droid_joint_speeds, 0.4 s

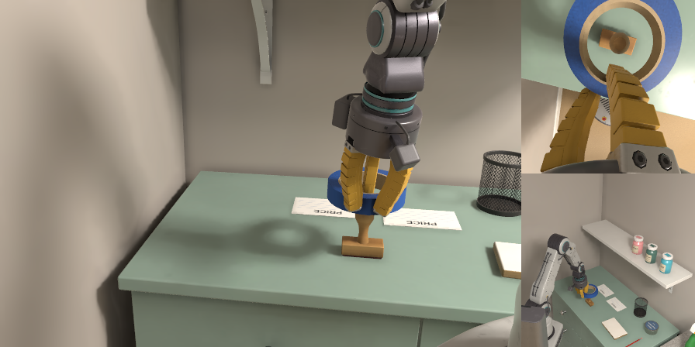R joints 22 27 125 15 -7, 426 -144 106, 20 -8 -98, -25 -97 3, 20. Torso joints 539. Camera -46 380 401, 76 -55 -34, -59 -81 0

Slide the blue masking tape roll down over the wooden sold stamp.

[0.00, 0.35, 0.05, -0.40, 0.00, 0.95, 0.000]
